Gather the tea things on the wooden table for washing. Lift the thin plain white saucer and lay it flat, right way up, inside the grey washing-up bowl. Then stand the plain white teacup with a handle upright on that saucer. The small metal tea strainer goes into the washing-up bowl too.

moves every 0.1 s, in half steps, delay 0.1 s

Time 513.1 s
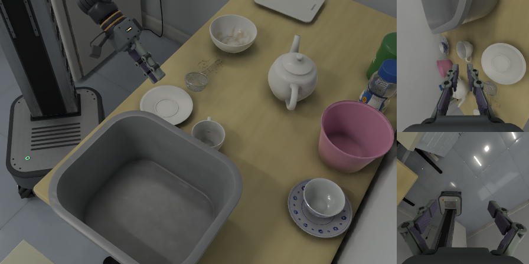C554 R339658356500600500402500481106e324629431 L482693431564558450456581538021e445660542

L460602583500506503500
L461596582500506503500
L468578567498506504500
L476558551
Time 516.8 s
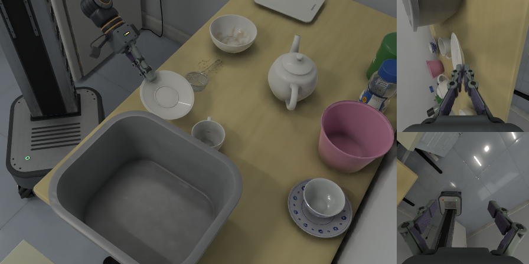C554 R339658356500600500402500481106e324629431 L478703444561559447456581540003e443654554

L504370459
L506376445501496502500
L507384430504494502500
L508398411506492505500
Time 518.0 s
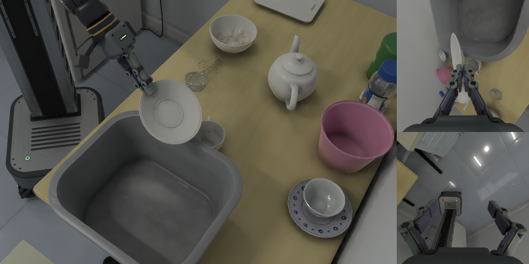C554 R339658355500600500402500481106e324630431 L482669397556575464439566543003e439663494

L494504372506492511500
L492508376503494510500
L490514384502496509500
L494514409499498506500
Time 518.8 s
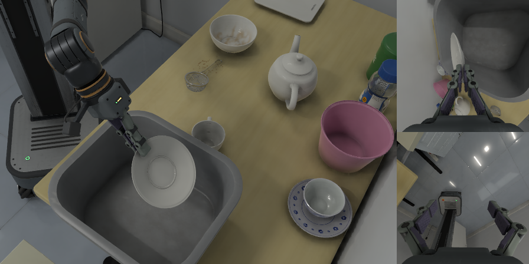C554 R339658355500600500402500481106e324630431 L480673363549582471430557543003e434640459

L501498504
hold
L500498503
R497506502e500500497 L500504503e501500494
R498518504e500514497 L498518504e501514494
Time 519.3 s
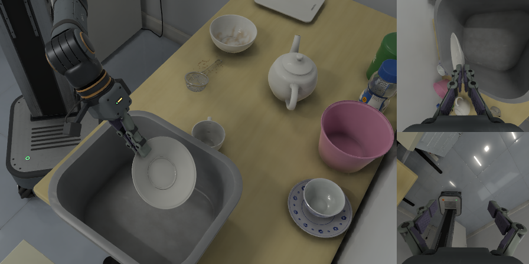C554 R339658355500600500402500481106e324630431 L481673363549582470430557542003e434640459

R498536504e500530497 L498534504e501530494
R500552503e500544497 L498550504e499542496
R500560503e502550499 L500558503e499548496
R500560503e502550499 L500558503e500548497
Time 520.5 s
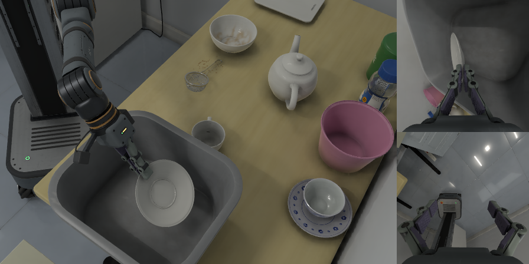C554 R339682355500600500402500481106e324653431 L481697363549582471430557542003e434663459

R498528504e501532494 L498526504e501534494
Le501518494
hold
hold
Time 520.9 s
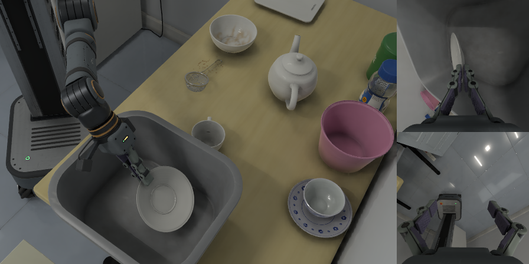C554 R339688355500600500402500481106e324660431 L481703363549582470430558542003e434670459

hold
L500512503500500500500
L501526502501500502500
L501542502
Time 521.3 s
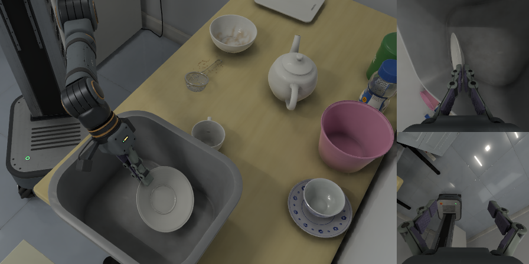C554 R338688355500600500402500481106e324660431 L481704363549582471430557542003e434670459

L501550502501500502500
L502554503502500503500
L502556503
L502556503501502504500
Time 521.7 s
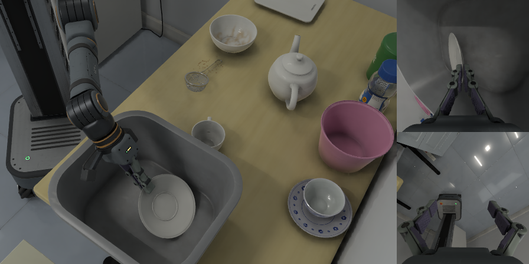C554 R338688355500600500402500481106e324660431 L481713363548583472429556543003e434670459

R500498503 L501558502501502504500
L502556503
L504550502505500506500
L504536502
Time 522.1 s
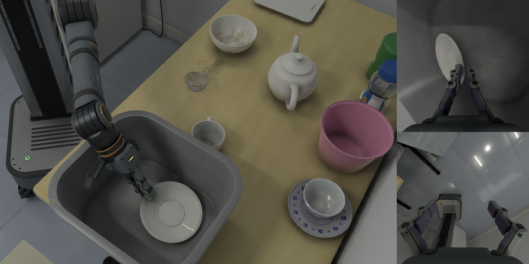C554 R338688356500600500402500481106e324659431 L482722362547583471429556543008e435669458

L502518503
hold
hold
L499500506501500504512
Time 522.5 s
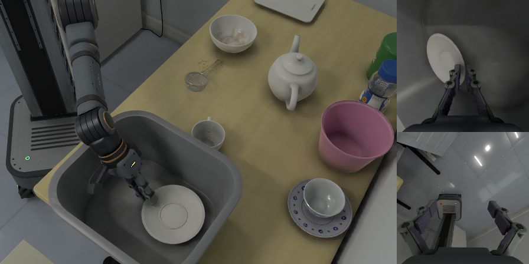C554 R338688355500600500402500481106e324659431 L482725362547584472428554544010e435667457

hold
L499500506
hold
hold
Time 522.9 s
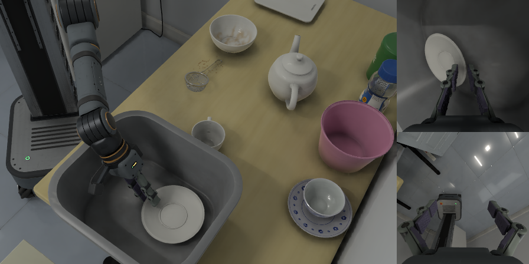C554 R339688355500600500402500481106e324660431 L482726362545585472428553544022e436667457

hold
hold
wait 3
L499496506
hold
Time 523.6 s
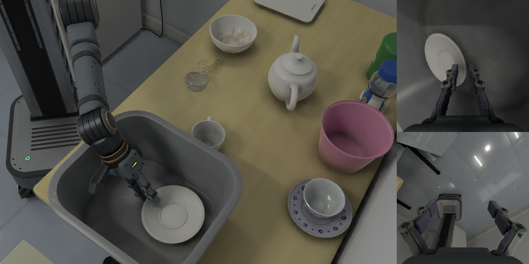C554 R339688355500600500402500481106e324660431 L482726362545585472427553544022e436667457

L498496507
hold
hold
hold
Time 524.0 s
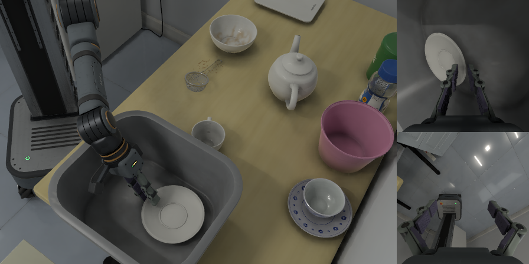C554 R339688355500600500402500481106e324660431 L482726363545585472427553544022e436667457

L493484508
L488468511
L489442516497500502500
L496422521492500509500
L517404522483502518500
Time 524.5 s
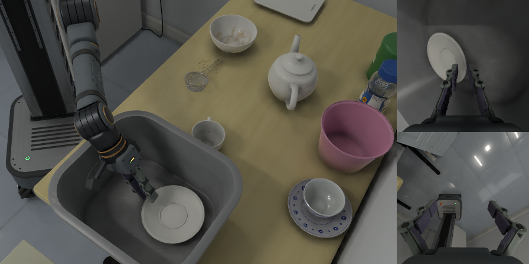C554 R339688355500600500402500481106e324660431 L481722363545585472427553544022e435670459

L538398524478504524509
L556396528473504530500
L565398533472506533529
L571402544475506536500
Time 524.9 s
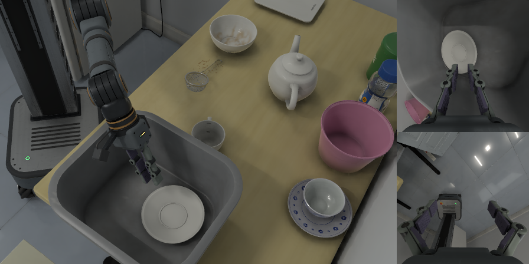C554 R338688355500600500402500481106e324659431 L487703368532586460421548538026e447674468

L574406552477506540540
L577418562480506540532
L579430571483506540536
L579458581487506540500
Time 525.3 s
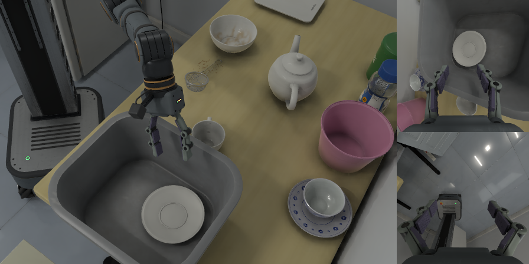C554 R339688355500600500402500481106e324659431 L497690375514585449414536536071e462670476

L576484591489506538517
L568518597492504536500
L562540599494504532507
L553560597496504528500
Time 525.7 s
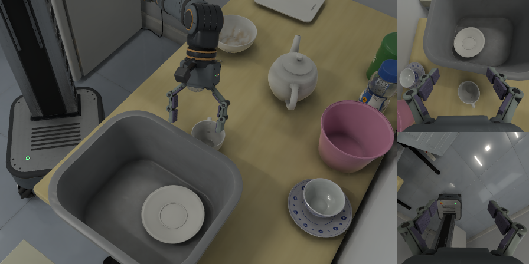C554 R339688356500600500402500481106e324659431 L510687389494582443409519537102e477663491

L547572595496504525500
L540578590498504521500
L534578582499502518500
L525564564500502513500
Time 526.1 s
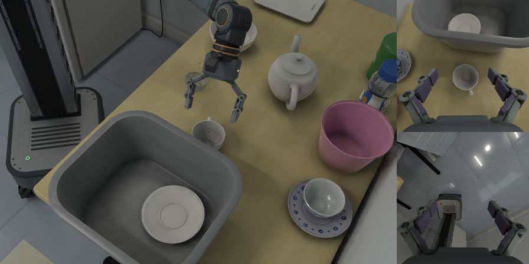C554 R339688356500600500402500481106e324659431 L519698405480579441408506539105e483660506

L517546545499500508500
L506524525
hold
hold
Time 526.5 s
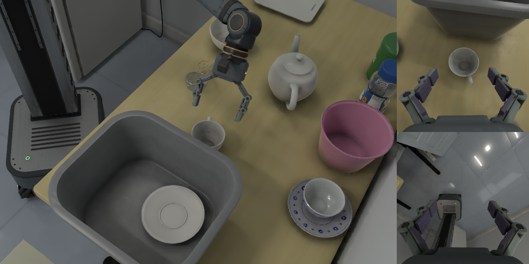C554 R339688356500600500402500481106e324659431 L523708414475577441408500539105e484660510

hold
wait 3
L494496502
hold
hold
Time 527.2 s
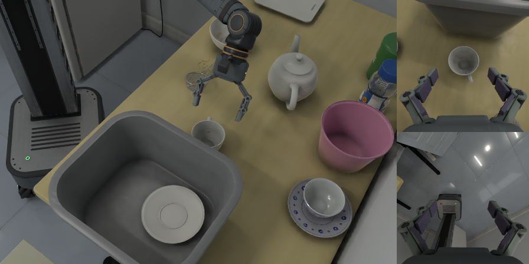C554 R339688356500600500402500481106e324659431 L523708414475577441408500539105e484660510

hold
L496506498
L491518492
L484538479
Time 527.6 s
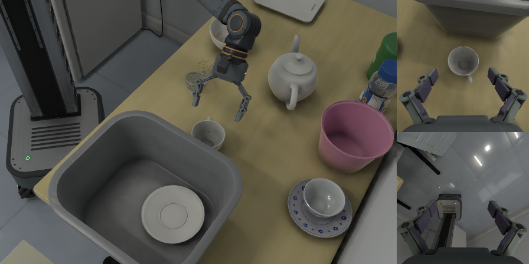C554 R339688356500600500402500481106e324659431 L522709414475577441408500539105e484660510

L479554468
L478560464
L478556464
L481542472
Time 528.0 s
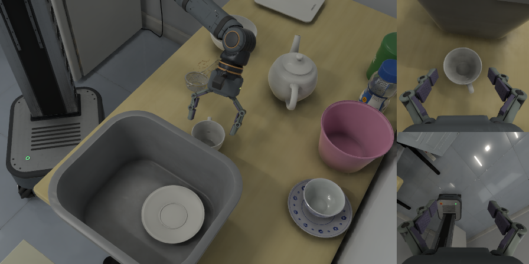C554 R339688355500600500402500481106e324659431 L520718408474577441408500539105e480665503

L486528478
L490514487
hold
L496500501
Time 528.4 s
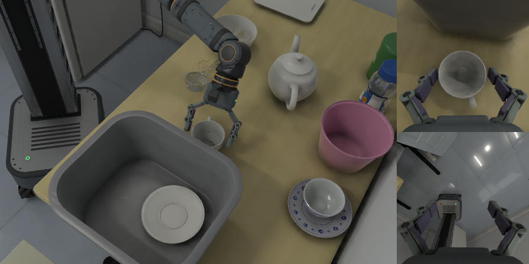C554 R339688356500600500402500481106e324659431 L518724404475577441408500539105e476667497

L498496504500500500469
hold
L498496504
hold
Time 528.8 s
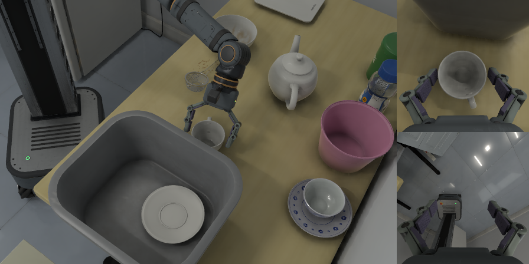C554 R339688356500600500402500481106e324659431 L518723404475577441408500539099e477667497

hold
hold
hold
hold
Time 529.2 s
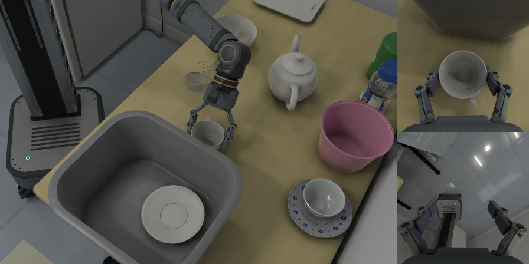C554 R339688356500600500402500481106e324659431 L518724404475577441408500539085e477667497

L496482501
L497464500
L498428494500494500500
L497400490500488500500
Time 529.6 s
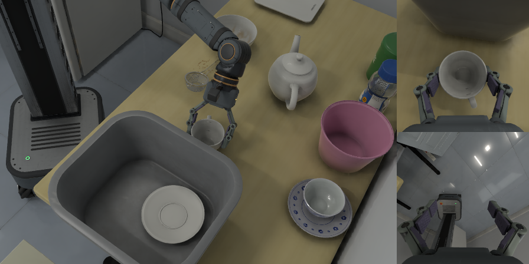C554 R339688355500600500402500481106e324659431 L518721404475577441408500539085e477667497

L497378482501482502500
L496370478501480502500
L497366472501476502500
L493370468501474502500
